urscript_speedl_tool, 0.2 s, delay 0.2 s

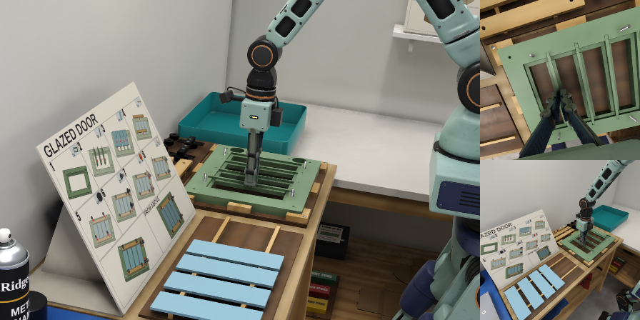R 85 647 1613, 0 100 0, 23 0 97, 5. Base. Camera 1534, 3 35 93, 100 -9 0

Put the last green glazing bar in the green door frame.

speedl(in_tool([0.000, 0.000, 0.000, 0.00, 0.00, 0.00]), a=5)
rq_move(255)
set_base([0.000, 0.000, 0.00])
